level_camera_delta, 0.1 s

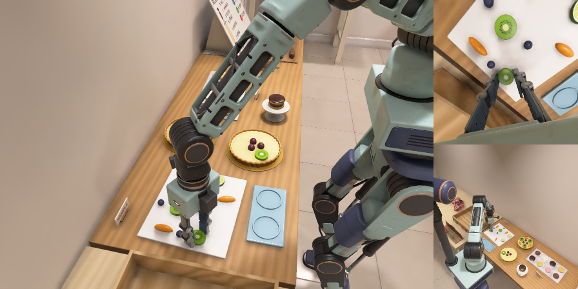R -42 646 433, 0 100 0, 67 -1 74, 36. Base. Camera 678, 0 65 76, 100 -1 0

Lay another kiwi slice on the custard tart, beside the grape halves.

R500490500500500500497 B500500500
